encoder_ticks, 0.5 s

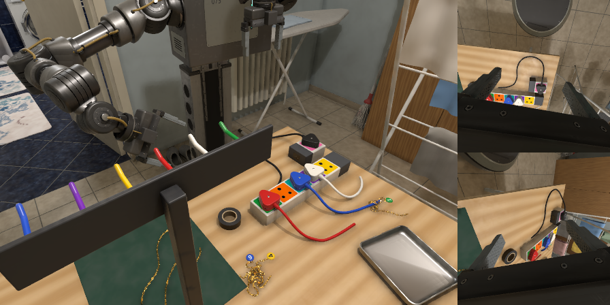R joints 40 74 -37 104 -73 34 101, 416 -367 161, 1 78 -63, -32 60 73, 110. L joints 135 0 -96 124 -57 33 -139, 317 -6 329, 0 0 -100, 0 100 0, 110. Torso joints 698. Camera 1051 -551 618, -69 39 -61, 51 86 -2
2498,2886,1625,3230,1220,2439,3201,110,3585,2053,955,3455,1394,2428,463,110,698

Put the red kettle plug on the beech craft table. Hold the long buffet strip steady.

2771,2661,1306,3111,1209,2474,3050,110,3585,2054,955,3455,1394,2429,463,110,698
